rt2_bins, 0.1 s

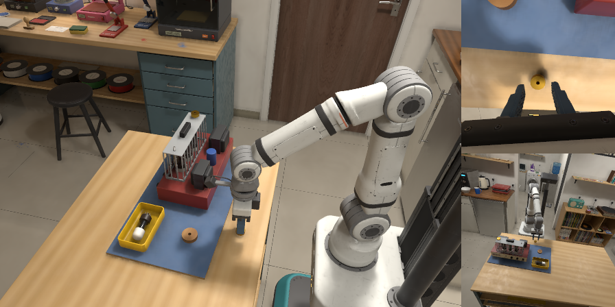R 400 102 906, 0 0 -100, 11 -99 0, 42. Base. Camera 315 731 1698, 14 -75 -65, -98 -21 2

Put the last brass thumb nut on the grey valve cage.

0 128 128 121 128 128 128 157 128 128 128
